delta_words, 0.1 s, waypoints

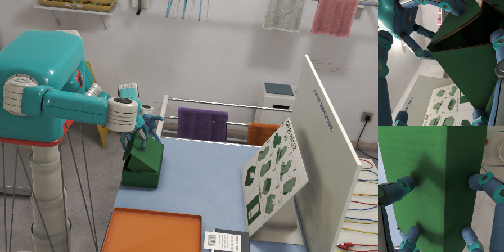R -123 962 1546, 16 99 -1, -67 11 73, 79, tips 0 -46 123, 48 0 123, 0 47 122, -46 0 123. L -85 962 1650, 12 -18 -98, -71 67 -21, 126, tips 0 74 122, 73 0 123, 0 -73 123, -71 0 125. Base. Camera 1087, 4 49 87, 100 -9 0

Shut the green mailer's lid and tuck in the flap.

R right 15 down 10 near 1 tipleft 3 open 1t500500500i498500500m500499501r500500500 L right 2 down 10 away 2 tipaway 1 ccw 1 tipleft 2t500498501i500500500m500500500r474500481 B500500500
